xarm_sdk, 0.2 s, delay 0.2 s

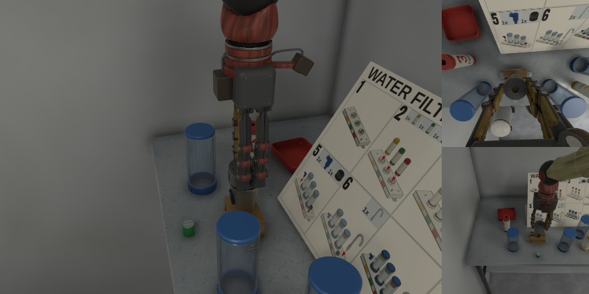R 709 142 129, 0 1 -100, -36 -93 -1, 52. Camera 397 -246 474, 48 70 -53, 82 -57 -1
arm.set_servo_cartesian([708.5, 141.8, 129.4, -179.7, 0.2, -20.9])
arm.set_gripper_position(333)

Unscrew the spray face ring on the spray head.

arm.set_servo_cartesian([709.0, 142.1, 133.5, -179.6, -0.5, -2.4])
arm.set_gripper_position(275)
